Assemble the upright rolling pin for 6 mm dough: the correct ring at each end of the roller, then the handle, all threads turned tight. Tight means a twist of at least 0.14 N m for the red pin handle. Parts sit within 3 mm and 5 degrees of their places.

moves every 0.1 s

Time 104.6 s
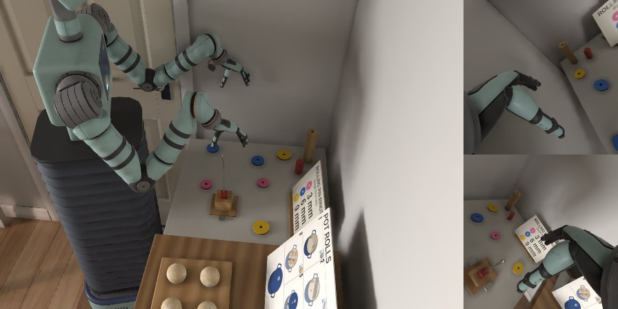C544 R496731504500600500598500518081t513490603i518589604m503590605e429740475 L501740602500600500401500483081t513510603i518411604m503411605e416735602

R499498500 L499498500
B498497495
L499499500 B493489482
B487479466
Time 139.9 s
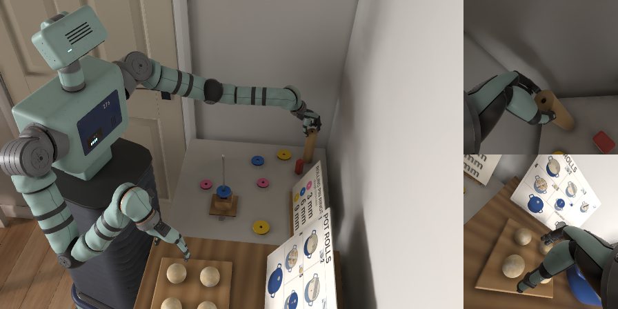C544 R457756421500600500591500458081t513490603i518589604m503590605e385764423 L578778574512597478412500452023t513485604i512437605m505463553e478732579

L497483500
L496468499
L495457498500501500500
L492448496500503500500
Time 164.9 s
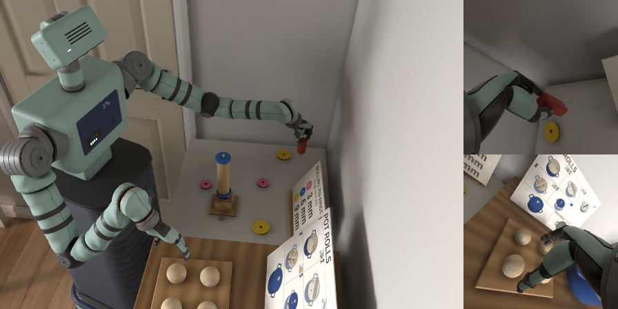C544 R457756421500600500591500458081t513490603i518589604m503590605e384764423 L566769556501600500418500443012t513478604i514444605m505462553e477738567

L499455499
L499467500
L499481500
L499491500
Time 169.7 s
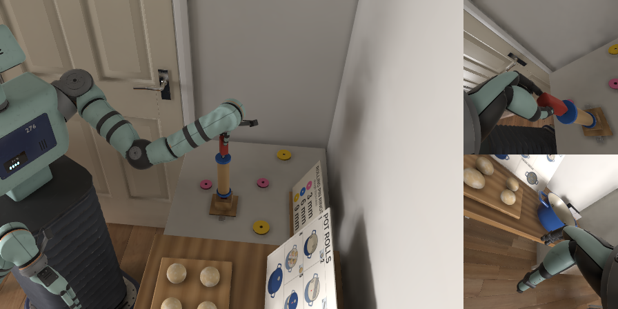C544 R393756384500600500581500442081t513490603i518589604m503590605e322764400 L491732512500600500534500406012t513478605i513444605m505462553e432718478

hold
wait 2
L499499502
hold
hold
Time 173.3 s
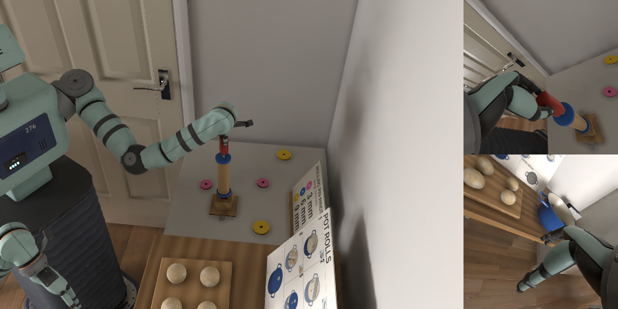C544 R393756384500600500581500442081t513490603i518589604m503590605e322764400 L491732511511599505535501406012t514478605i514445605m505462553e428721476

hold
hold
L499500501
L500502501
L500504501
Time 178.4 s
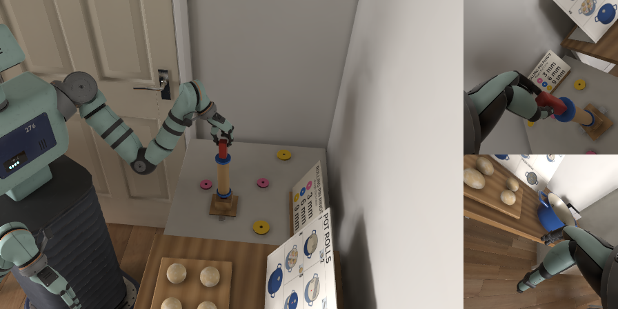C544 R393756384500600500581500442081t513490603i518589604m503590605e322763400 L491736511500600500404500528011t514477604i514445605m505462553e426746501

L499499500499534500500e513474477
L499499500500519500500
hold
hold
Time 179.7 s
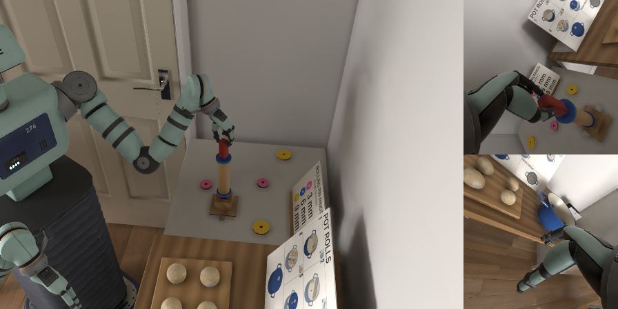C544 R393756384500600500581500442081t513490603i518589604m503590605e322764400 L492734511500600500408500540018t513482605i513440606m505462553e429741496

L500493501500457503500i500488500m500500505
L500496502500450505500m500500505
L500498502499447507500m500500504
L499498502498446507500i499498500m500501504
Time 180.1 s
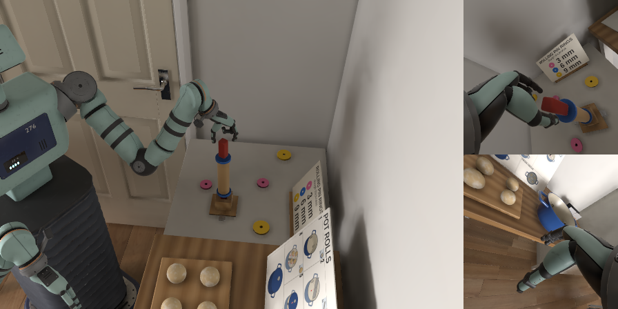C544 R393756384500600500581500442081t513490603i518589604m503590605e322764400 L492732512492600497405492469035t513494605i513428606m505463559e428741494

L498498502497446506500i499499500e503481481
L497498503496446505500
L497498504494447504500
L496499503493447503500
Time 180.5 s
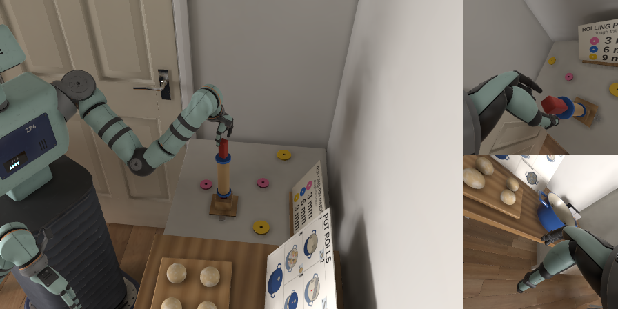C544 R393756384500600500581500442081t513490603i518589604m503590605e322764400 L492732512493598482460481411036t513494605i513427606m505464562e429731484

L495499501493447502500
L495498500493446501500t500497500i500502500
L494498499493446499500t500495500i500504500
L494499498493448498500e501450484
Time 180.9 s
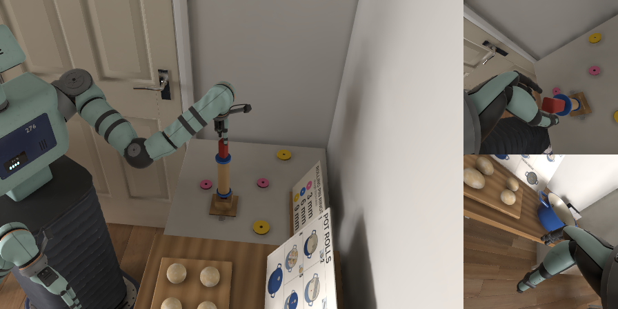C544 R393756384500600500581500442081t513490603i518589604m503590605e322764400 L491732513513595472538469413033t513492605i513429606m505464562e431712475

L496502498496454498500t500496500i500504500e499451487
L497506497499462500500t500496500i500504500e501458494
L498507497501475500500t500496500i500505500e501475498
L499506498501487500500i500505500e501489500
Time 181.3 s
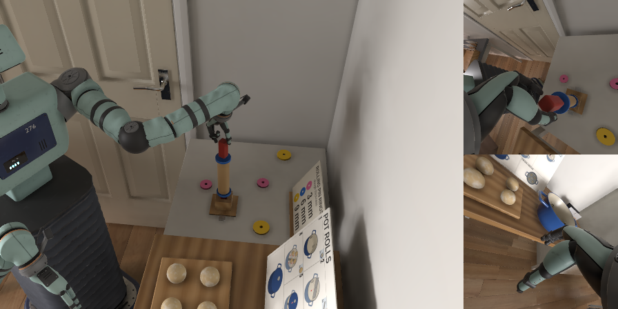C544 R393756384500600500581500442081t513490603i518589604m503590605e322764400 L490735512529594481578466448026t513488605i513434606m505464562e431695472

L499504499500494500500t499496500i500506500
L499500500500498500500t499496500i500506500
Lt500496500i500506500
L499498501500503500500t500496500i500506500
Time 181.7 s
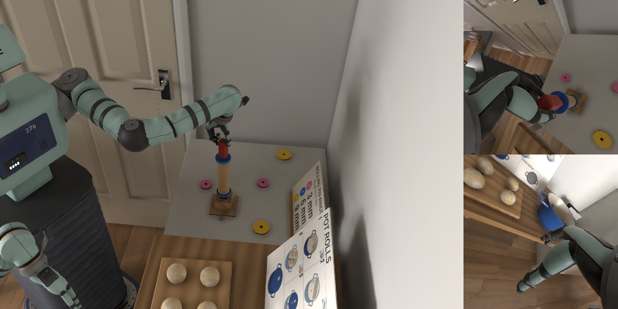C544 R393756384500600500581500442081t513490603i518589604m503590605e322764400 L490736511529594483581466453019t512484605i513440606m505464562e432694472

L500499501500515500500t500496500i500506500
L500499502500528500500t500495500i500506500
L501499503500541500500t500496499i501505499
L502499502499551500500t501489497i502512496m500500498
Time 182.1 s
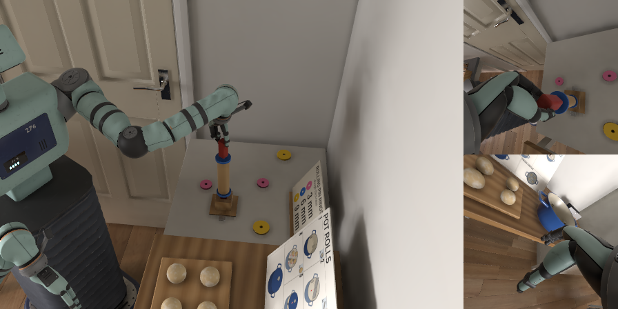C544 R393756384500600500581500442081t513490603i518589604m503590605e322764400 L491736512520594473556466425016t513482605i512444606m505464562e430701471

L502499502499555500500t501482495i503518493m500500497e495535503
L502499501500556499500t501481495i503519493
L503499500500556499500t500480494i503519493m500500497e498531510
L502498499500556500500m500500497
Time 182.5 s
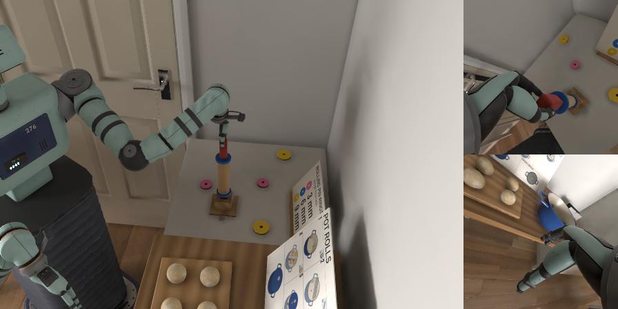C544 R393756384500600500581500442081t513490603i518589604m503590605e322764400 L491736512493594467481466408014t514481604i513445605m505464559e428715474

L502498499499556500500
L502499499499555500500t500481495m500500497
L501499498499555500500
L500498497499556500500
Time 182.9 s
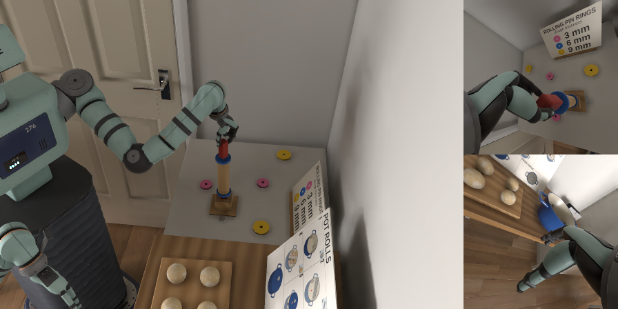C544 R393756384500600500581500442081t513490603i518589604m503590605e322764400 L492736511470594484418466454014t513480604i513445605m506463556e429721478

L499499497499556500500m500500498
L499499497500555501500
L498498498500555501500
L497498498499555501500
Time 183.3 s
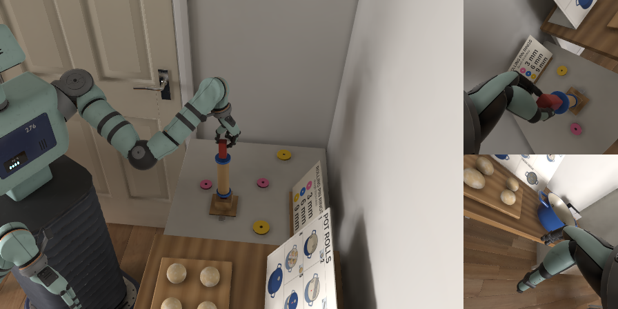C544 R393756384500600500581500442081t513490603i518589604m503590605e322764400 L492736511468594512412466532014t513480604i513445605m506463554e433720480

L497498498499555501500m500499499
L496499498500555500500e507473496
L495498499500555500500e506466493
L495498499500556501500e505467495
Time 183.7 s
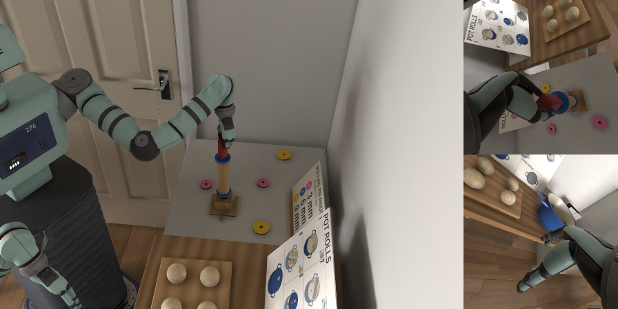C544 R393756384500600500581500442081t513490603i518589604m503590605e322764400 L491736510488594531466466588014t513480604i513445605m506463553e436708479

L496498500501556500500e505471498
L496498501501554500500e502476498
L496498501500546500500e501483499
L496498501500535500500e500490499
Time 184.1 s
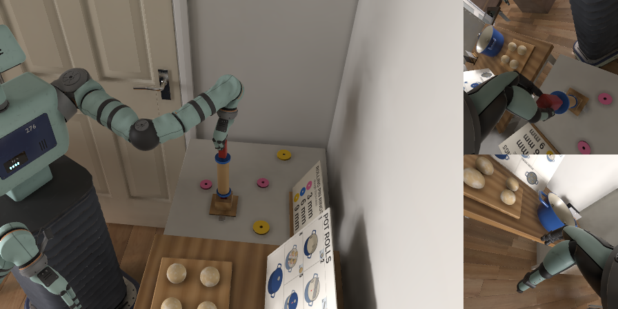C544 R393756384500600500581500442081t513490603i518589604m503590605e322764400 L491736510514594530539467586014t513480604i513445605m506462553e437698478

L498498501501520500500e500496500
hold
hold
hold
Lt500490498i502510498
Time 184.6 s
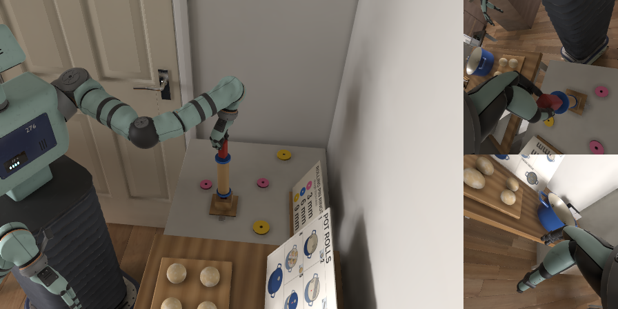C544 R393756384500600500581500442081t513490603i518589604m503590605e322764400 L491736510519594528554466577014t513480604i513445605m506462553e437696478

Lt501500500i500501500
L498498500500499500500t500501500i500499500e501497500
L498498500500498500500t500502500i500499500e500495499
L499495500500495499500t500502500i500498500e498494498
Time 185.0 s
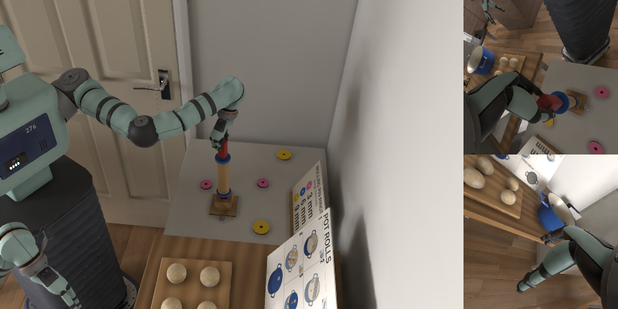C544 R393756384500600500581500442081t513490603i518589604m503590605e322764400 L491736510518594528552466579018t513483605i512443606m506462553e437695478

L499491499500490499500t500502500i500498500e498490498
L500489498500477500500t500508500i500490500m500501503e499487499
L501490498500462500500t500512500i500486500m500501506
L502493499500451500500i500487500m500501507
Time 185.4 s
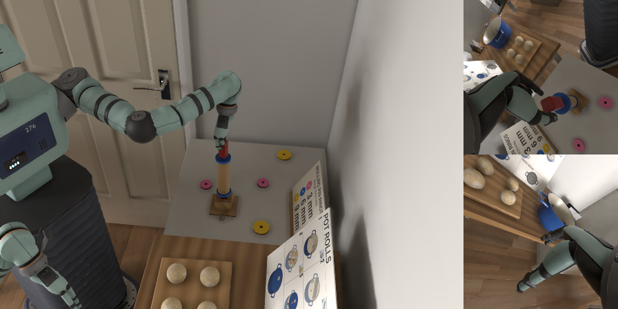C544 R393756384500600500581500442081t513490603i518589604m503590605e322763400 L491732510505594534512466593031t513491605i512432606m506464557e436690477

L503497500500445500500t499505500
L504498502500444500500m500500504
L504499503500443500500
L503499503500443500500
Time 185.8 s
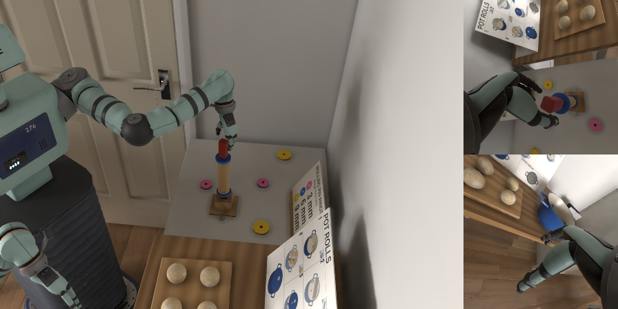C544 R393756384500600500581500442081t513490603i518589604m503590605e322764400 L492732510476594525437466569036t512494605i512427606m506464561e434691474

L502498504500443499500
L501498505501443499500m500500501
L499498505500443500500
L498499505500444500500
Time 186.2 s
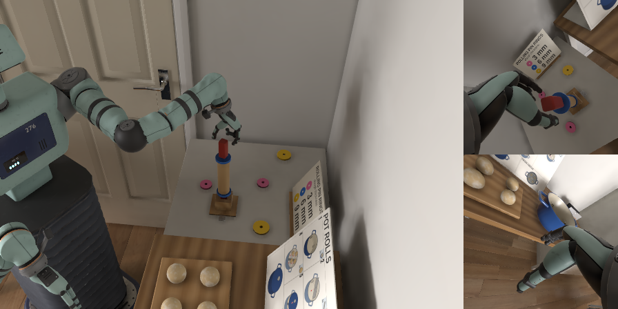C544 R393756384500600500581500442081t513490603i518589604m503590605e322764400 L492732511466594497406466495036t512494605i512427606m506464562e430693470

L498499505501443500500
L497499504501443500500
L496498504500443500500
L495498503500443500500
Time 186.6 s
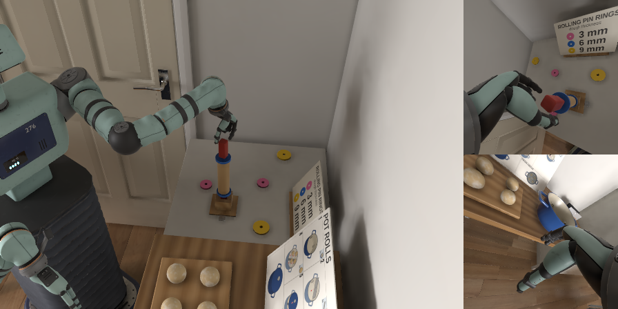C544 R393756384500600500581500442081t513490603i518589604m503590605e322764400 L492732512480594472444465425036t512494605i512427606m506464562e426692467

L495499502501443500500
L495499502501443500500
L494499501500443501500t500499500i500501500
L494498500500443500500t500497500i500504500
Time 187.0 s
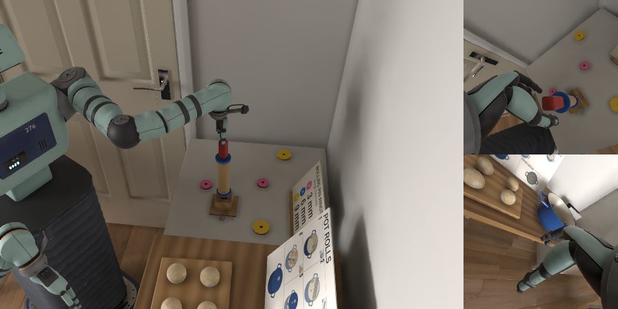C544 R393756384500600500581500442081t513490603i518589604m503590605e322764400 L491732512508594467523465409035t512494605i512428606m506464562e427687468

L495499499500443500500
L496502498500448500500t500496500i500504500
L497505498500456500500i500504500
L498507499500471500500t500497500i500505500
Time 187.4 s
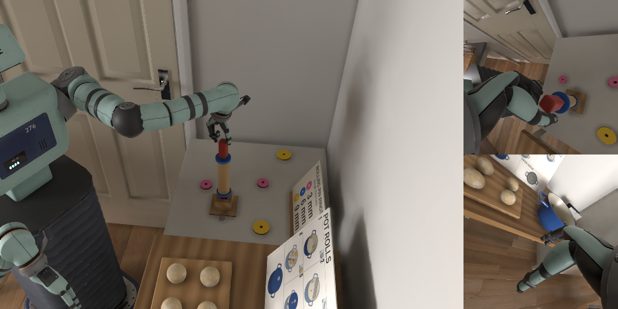C544 R393756384500600500581500442081t513490603i518589604m503590605e322764400 L490734512528594481577466446029t512490605i512433606m506464562e430680472

L499507499500485501500t500496500i500505500
L500504500500493500500i500505500
Lt500496500i500506500
Lt500496500i500506500
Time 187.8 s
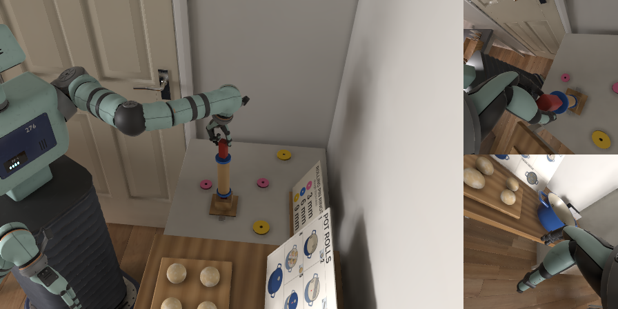C544 R393756384500600500581500442081t513490603i518589604m503590605e322764400 L491736511530594484582466454022t512486605i512439606m506464562e431680473

L498498500500503500500t500496500i500506500
L499498501500515500500t500495500i500507500
L500499502500528500500t500495500i500507500
L501499503500541500500t500498500i500503500
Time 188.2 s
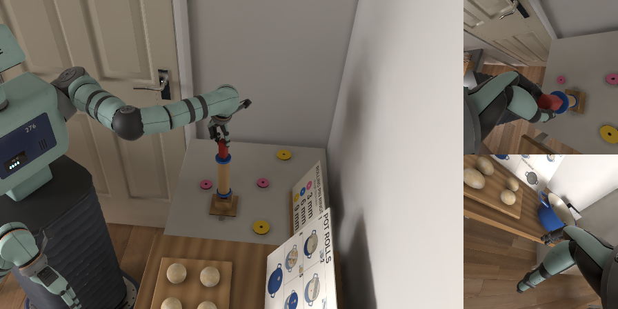C544 R393756384500600500581500442081t513490603i518589604m503590605e322764400 L490736512523594475564466431017t513483605i512444606m506464562e430682471

L502499502500551500500t500493498i501509497m500500499
L503499501500555500500t501485496i503515494m500500497
L502499501500556500500t501479494i504520492
L502499501500556499500t501480495m500500497e493506494
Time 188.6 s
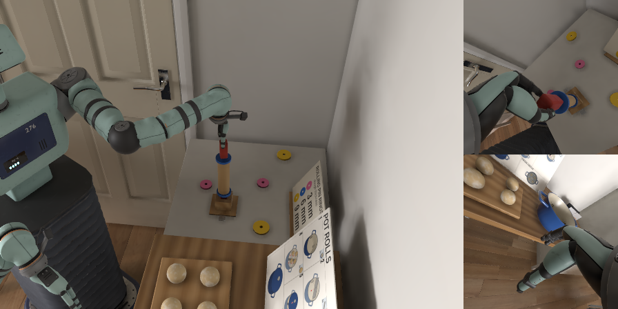C544 R393756384500600500581500442081t513490603i518589604m503590605e322764400 L491736512497594466492466406014t513481604i514446605m506464560e426692467

L502498500500556499500m500500497e495491496
L502498498500556500500
L501499498500556501500m500500497
L501499498499556500500
